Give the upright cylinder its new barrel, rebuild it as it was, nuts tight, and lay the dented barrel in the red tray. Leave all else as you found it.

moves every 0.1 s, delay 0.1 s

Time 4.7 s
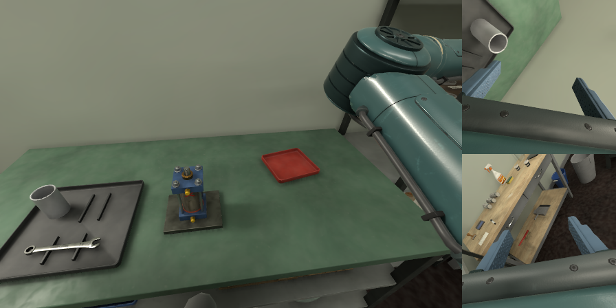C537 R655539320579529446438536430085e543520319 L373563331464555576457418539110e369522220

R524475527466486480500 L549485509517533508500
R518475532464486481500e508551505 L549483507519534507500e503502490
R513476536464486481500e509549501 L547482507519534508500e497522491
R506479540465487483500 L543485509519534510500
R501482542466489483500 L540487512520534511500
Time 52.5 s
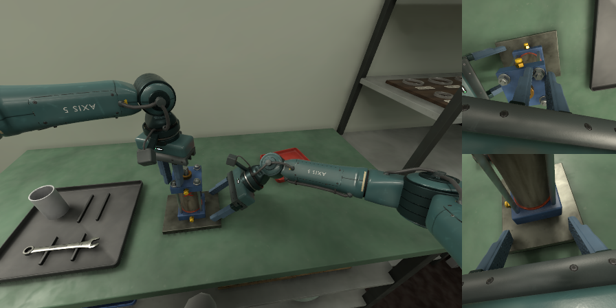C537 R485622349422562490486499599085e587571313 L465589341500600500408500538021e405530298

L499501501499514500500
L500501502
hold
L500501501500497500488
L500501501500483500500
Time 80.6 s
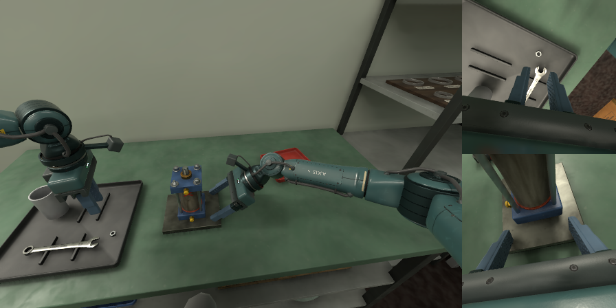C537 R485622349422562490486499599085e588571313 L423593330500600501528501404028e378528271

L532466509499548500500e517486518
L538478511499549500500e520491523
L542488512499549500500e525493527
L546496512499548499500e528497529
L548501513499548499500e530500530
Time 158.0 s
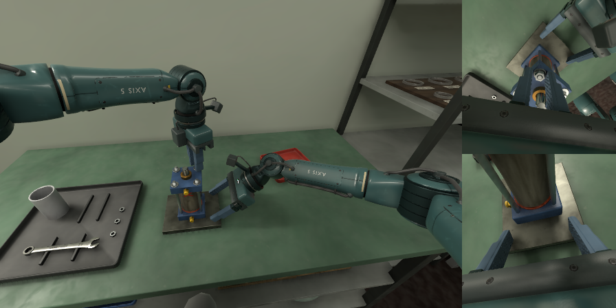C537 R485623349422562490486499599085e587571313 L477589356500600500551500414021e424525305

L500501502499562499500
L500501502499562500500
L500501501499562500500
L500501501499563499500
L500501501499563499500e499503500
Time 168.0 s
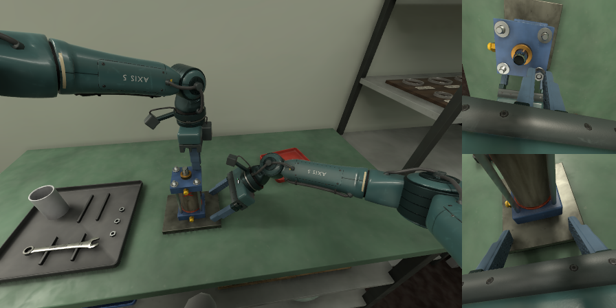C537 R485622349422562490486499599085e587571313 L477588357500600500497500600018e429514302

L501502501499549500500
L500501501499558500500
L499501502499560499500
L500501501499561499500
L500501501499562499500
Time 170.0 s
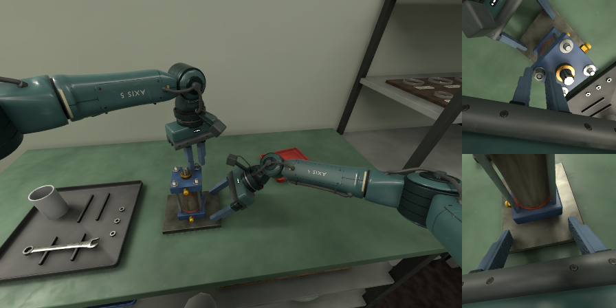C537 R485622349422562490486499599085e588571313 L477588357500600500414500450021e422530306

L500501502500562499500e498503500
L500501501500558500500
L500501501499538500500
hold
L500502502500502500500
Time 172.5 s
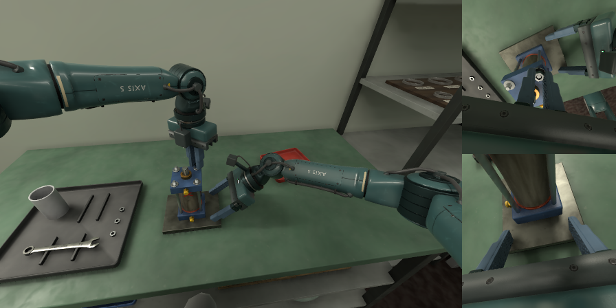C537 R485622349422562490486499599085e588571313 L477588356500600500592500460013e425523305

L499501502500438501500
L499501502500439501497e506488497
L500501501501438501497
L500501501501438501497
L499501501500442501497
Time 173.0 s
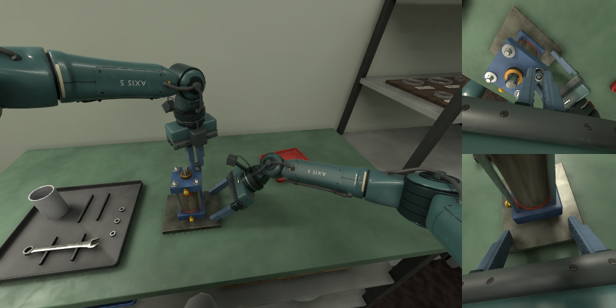C537 R485622349422562490486499599085e587571313 L477588356500600500576500565013e427518303

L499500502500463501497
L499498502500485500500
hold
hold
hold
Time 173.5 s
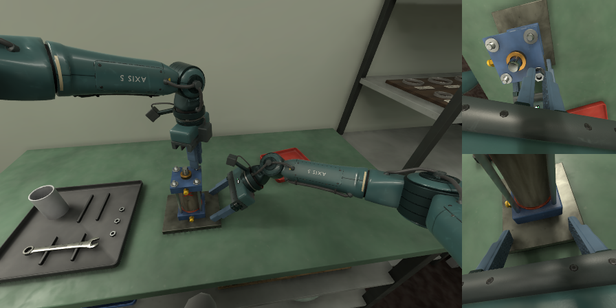C537 R485622349422562490486499599085e588571313 L477587356501600500529500596013e428515303

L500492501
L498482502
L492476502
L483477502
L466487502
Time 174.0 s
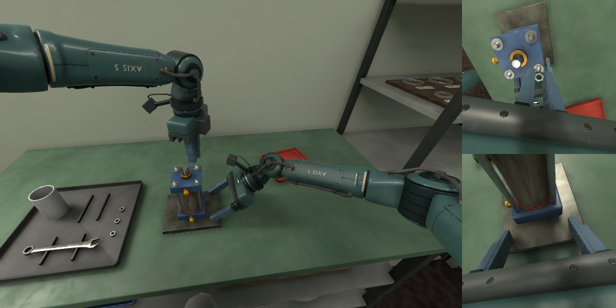C537 R485622349422562490486499599085e588571313 L475581357500600500530500595013e427513301

L451497503
L439504504
L433506505
L431510505
L433516504499500501500
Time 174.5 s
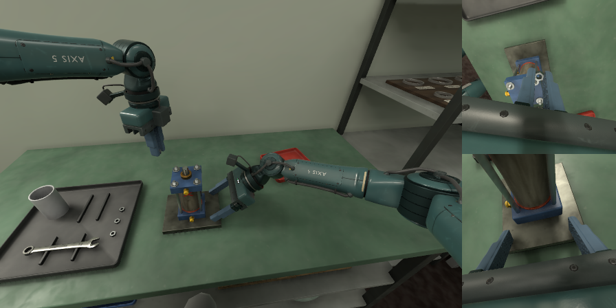C537 R485622349422562490486499599085e588571313 L450578358501600500530499595013e410512295

L439527503e474514490
L447540503e476523493
L461553503500500500500e481532499
L474561503
L487563502
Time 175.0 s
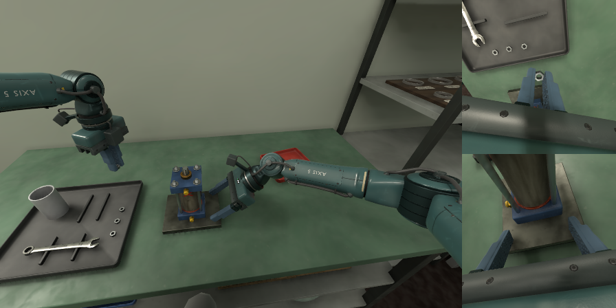C537 R485622349422562490486499599085e588571313 L420595359500600500530500595013e396523291

L495560501
L499548501
L500534501
L501523501
L501516501
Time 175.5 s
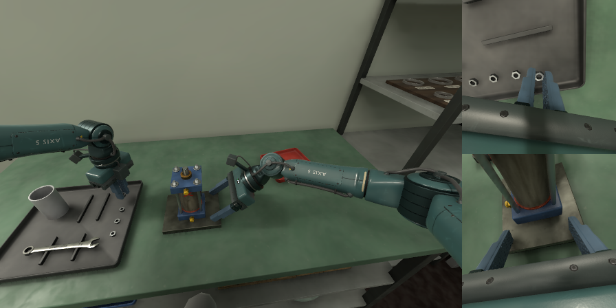C537 R485622349422562490486499599085e588571313 L416622359500600500530500595013e396537294

L500509501
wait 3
L500501501
hold
hold
L500501501500500500515
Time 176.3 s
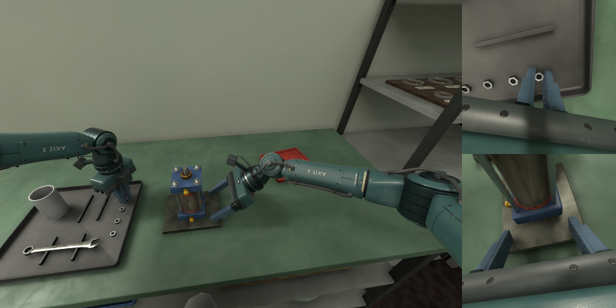C537 R485622349422562490486499599085e588571313 L416626359500600500530500595013e397539295

hold
hold
hold
L499496501
L499487501
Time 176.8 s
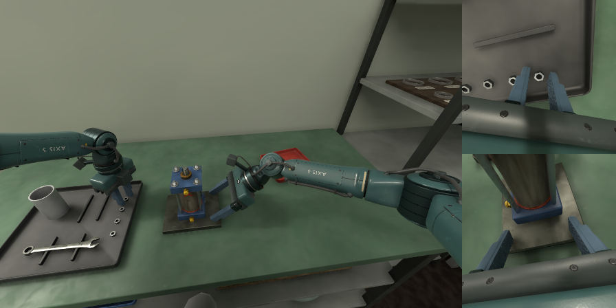C537 R485622349422562490486499599085e588571313 L416626359500600500530500595028e397539294

L500471502
L500455502
L501442502
L503436501499499500500
L512436499499498500500e504467493
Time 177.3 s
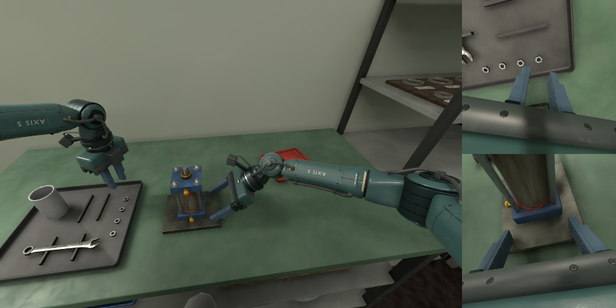C537 R485622349422562490486499599085e588571313 L417604359500600501530500596028e394530291

L525440497499497500500
L540452494500496500500
L554467491500494500500
L563482489499493500500
L568494489499493500500
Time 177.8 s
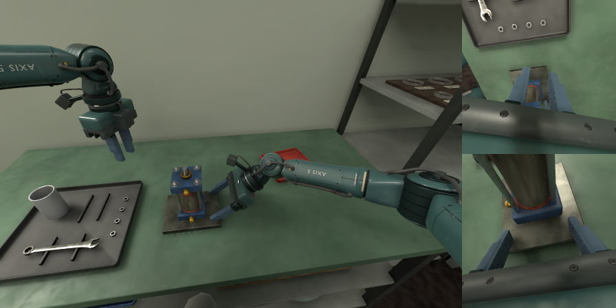C537 R485622349422562490486499599085e588571313 L436578355500600500522500598028e399515290

L566501489500493500500
L563503490500493500500e534491513
L552503492500494500500e531492510
L537502494500496500500
L521501497500497499500
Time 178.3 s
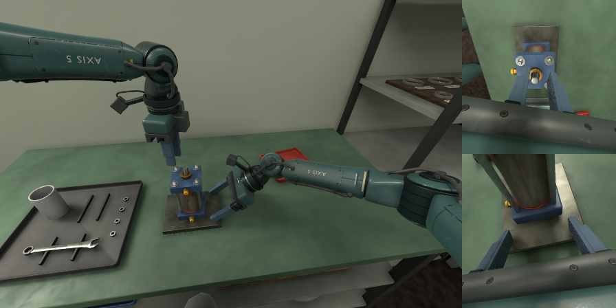C537 R485622349422562490486499599085e587571313 L465578350499600500511500599028e416510296

L509501500
hold
hold
hold
L500508501500500500496
L501516501
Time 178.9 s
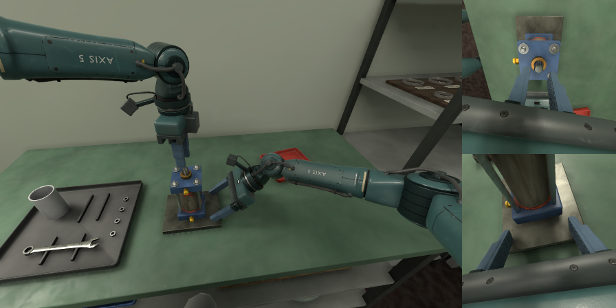C537 R485622349422562490486499599085e588571313 L471578349500600500509500600028e419509297

L501521501
L500520502
L499517501
L499512501
L500507501
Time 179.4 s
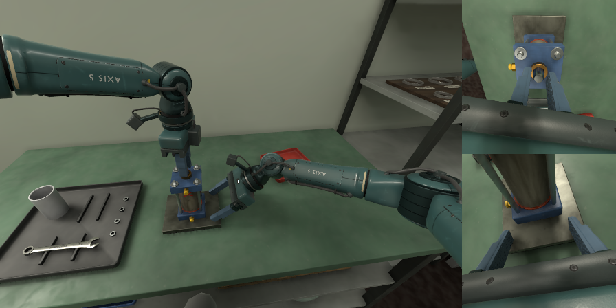C537 R485622349422562490486499599085e588571313 L471586349500600500509500600024e419513299

hold
L500502502499501500500
hold
hold
L500502501500500500477
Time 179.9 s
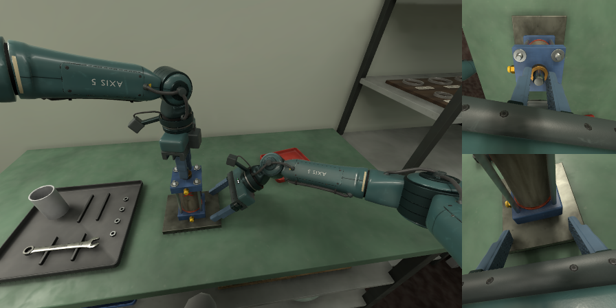C537 R485622349422562490486499599085e588571313 L471588349500600500509500600024e419514300

hold
hold
hold
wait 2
L500495502
L500488502
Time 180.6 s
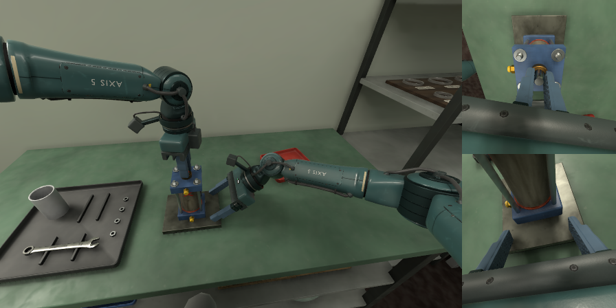C537 R485622349422562490486499599085e588571313 L471588349500600500510500600015e419514299

L500479502
L500475501
L500470502
R503513498 L500468502
R504505498 L500459502
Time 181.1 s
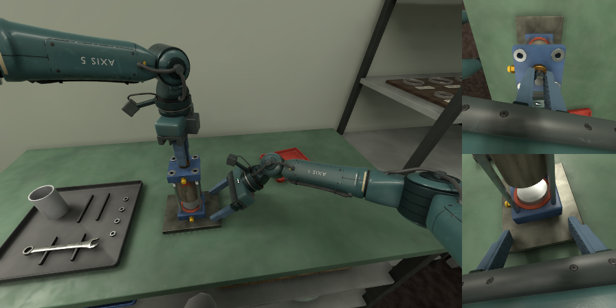C537 R485622349422562490486499599085e588571313 L471577349500600500509500600015e419510298

R506495498 L500452501500499500500
R507481499 L501451500
R508467500500500501500 L503459498
R511457499499499506500 L510473493
R514450498498500510500 L517487487
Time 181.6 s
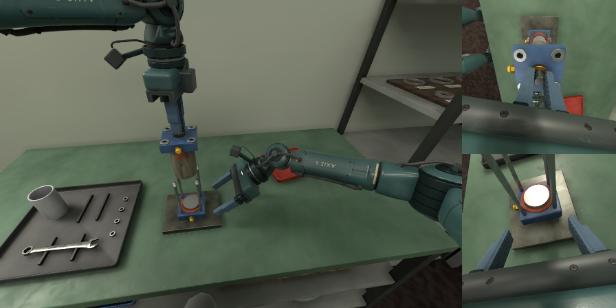C537 R488615348423563489486500599085e591567312 L472557348500600500509500600015e421502293

R517440498498500514500 L518499486
R519434497498500516500 L514505489
R519435496498499516500e523492485 L507510494
R518440496498499515500e519492487 L503512497
R513454497498500512500e512496491 L500507499
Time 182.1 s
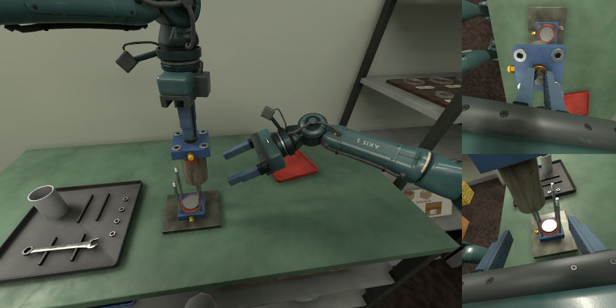C537 R497581346410541487485500599085e603562305 L479557343500600500509500600015e424500293

R509470498499500509500e508497494
R504486499e504498497 L500498500
Re501500499 L500498500
hold
hold
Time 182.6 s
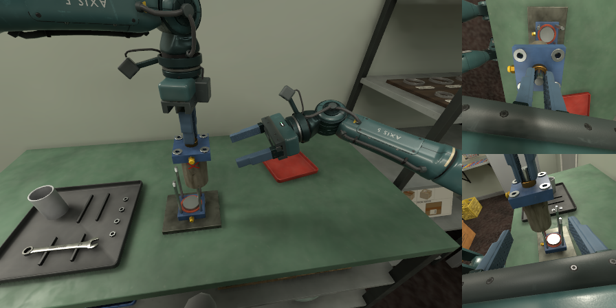C537 R501570346406531486485500599085e607560302 L479559343500600500509500600015e423501293

hold
hold
L500497499
L500497498
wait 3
R491504497500500500489
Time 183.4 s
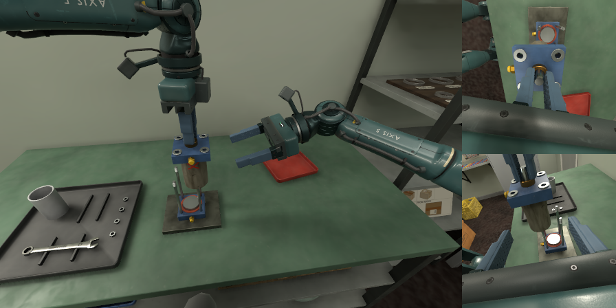C537 R501570346406531486485500599085e607561302 L479559342500600500509500600015e423501293

R480508494
R466514491
R459517490
R459517491
R464513493
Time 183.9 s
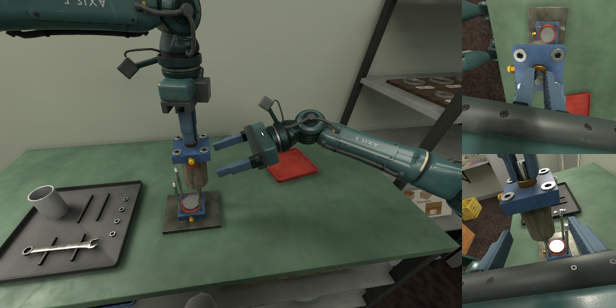C537 R488576343406531486485500599084e601564307 L479559342500600500509500600015e423501293

R471510495
R477507496500500500500
R487504498
hold
R500500500
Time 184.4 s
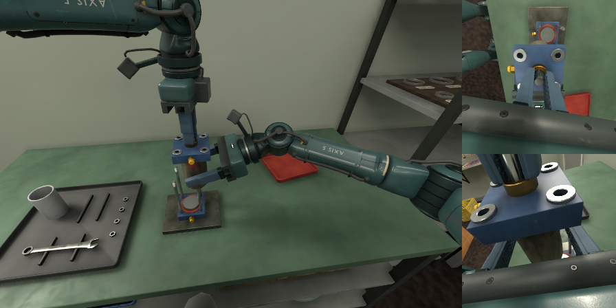C537 R474581340406531486485500599074e592567312 L479559342500600500509500600015e423501293

hold
R500500499500500500460
R500500499500500500460
R500500499500500500460
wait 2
R500499500500500500460
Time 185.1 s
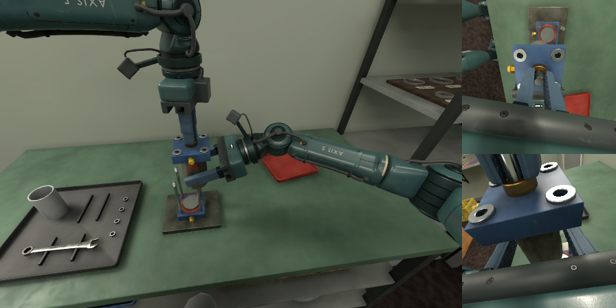C537 R474581340406531486485500599063e592567312 L479559342500600500509500600015e423501293

R501499500500500500460
R501499500500500500490
R500500500500500500490
R500500500500500500490
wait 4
R500505499
R500510499
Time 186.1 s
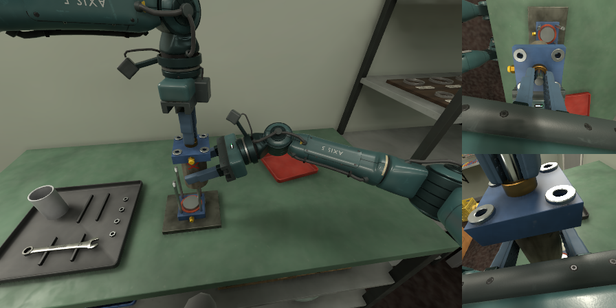C537 R474581340406531486485500599056e592567312 L479559343500600500509500600015e423501293

R501516499
R501522499
R500525500
R500525500
R501524499
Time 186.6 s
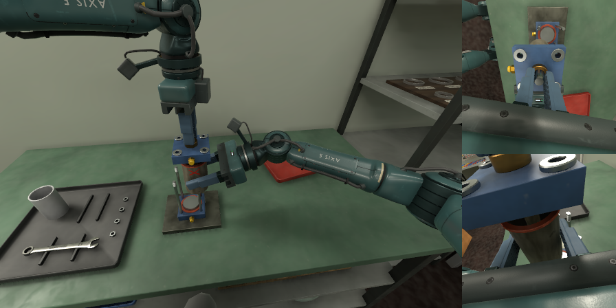C537 R474586340405529486485499599056e591570311 L479559343500600500509500600015e423501293

R501524499e499506498
R501525499
R501525499
R501525500
R501524500
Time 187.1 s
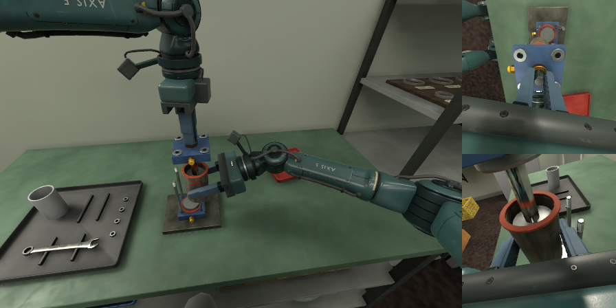C537 R474594340405529486485499599056e590574310 L479559343500600500509500600015e423501293

R501524499
R501524499
R501524499
R502522499
R501510500
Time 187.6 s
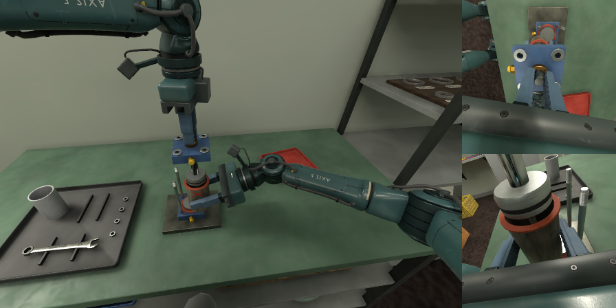C537 R474604340406531486485500599056e589578308 L479559342500600500509500600015e423501293

hold
hold
hold
L500490499
L497482498
L488481493
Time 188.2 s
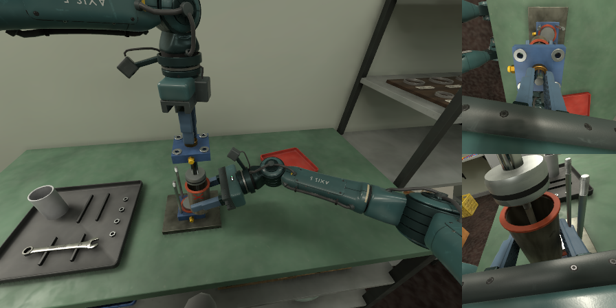C537 R474605340406531486485500599056e589579307 L479558342500600499509501600015e423501293

L475487486
L460493477e462492476
R499498499 L448497470
R499490499 L443503466
R500479500 L445511467
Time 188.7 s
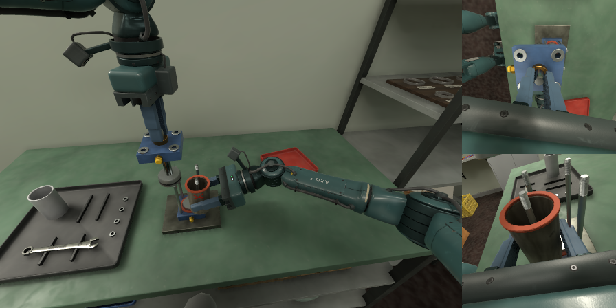C537 R474605340406531486485500599056e589579307 L463553334500600500509500600015e408497283

R500462501 L456528474
R500449500 L471544482
R500443499 L485558490e484521500
R500446497 L495564496e493520510
R498459487 L500560499e499520515
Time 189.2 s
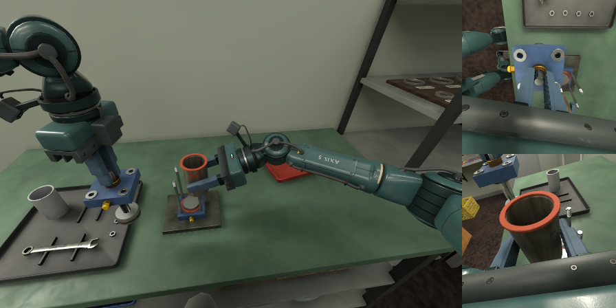C537 R474587340406531486485500599056e592568311 L444567322500600500509500600015e389506272

R496475475e508480501 L501552499e501518515
R494488464 L500537499e502513511
R493496459 L500523499
R495508468 L500514499
R497519481 L501510499500501500500
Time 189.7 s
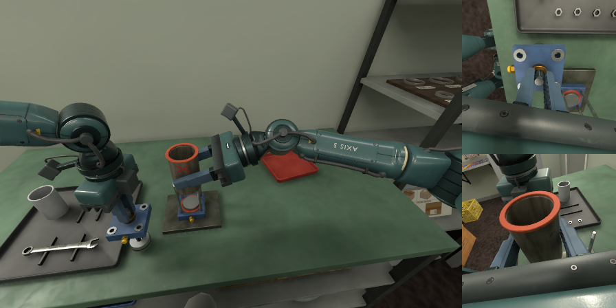C537 R472572326406531486485500599056e595558312 L444596322500600500509500600015e389514279

R499533492 L501506500
R500543496
R501539500
R500528500
R500513500
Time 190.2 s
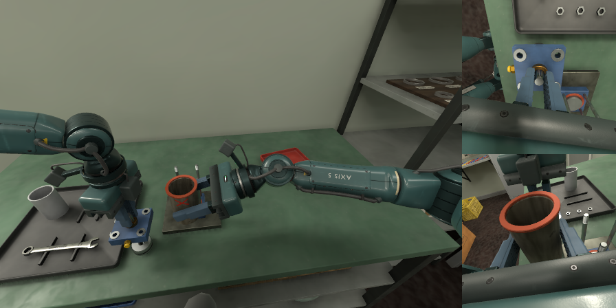C537 R471588321406530486485500599056e595568309 L444599322500600500509500600015e389516280

hold
R501500501
hold
L500498500
hold
